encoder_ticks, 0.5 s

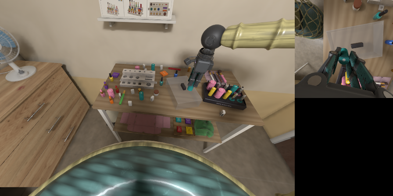R joints 130 45 57 120 -67 -74 -20, 620 -162 177, 0 1 -100, 99 -11 0, 26. Torso joints 518. Camera 126 13 581, 63 11 -77, 18 -98 0
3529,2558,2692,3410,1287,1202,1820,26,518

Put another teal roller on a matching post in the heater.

3525,2645,2657,3326,1256,1151,1670,17,519
